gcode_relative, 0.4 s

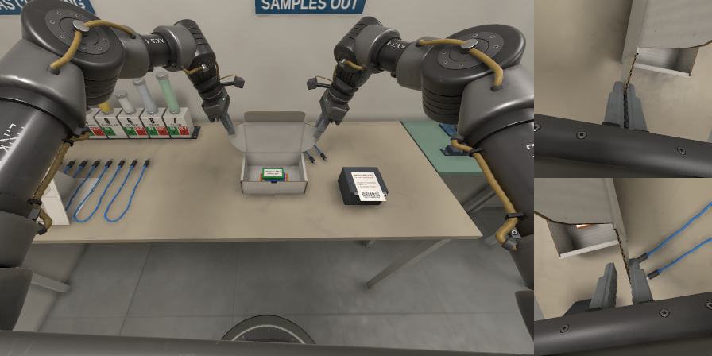R 697 -143 171, 0 29 -96, 100 1 0, 17. L 696 142 171, 0 -29 -96, -100 -1 0, 2. Base. Head 2 49. Camera 128 3 593, 65 2 -76, 4 -100 0

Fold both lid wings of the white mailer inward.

T1 G91 G1 X0.0 Y-0.3 Z0.6 A0.0 B0.0 C0.0 S10.4
T2 G91 G1 X0.0 Y0.0 Z0.0 A0.0 B0.0 C0.0 S3.9
